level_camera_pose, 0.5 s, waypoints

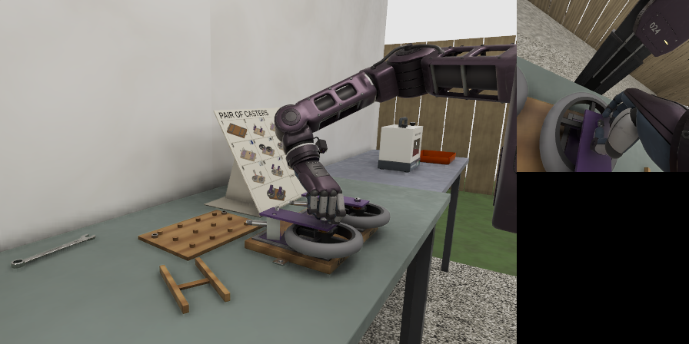R 124 231 635, -1 100 0, 52 0 -85, 10, tips 14 23 90, 14 56 91, 5 36 62, -8 34 55, -17 33 50. Base. Camera 307, 0 21 98, 100 -1 0
R531558409499600500552500415010t500500500i500500500m500500500r500500500l500500500 B500500500

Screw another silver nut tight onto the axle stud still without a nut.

R531558409499600500552501414003t500505500i500495500r500500499l499500499
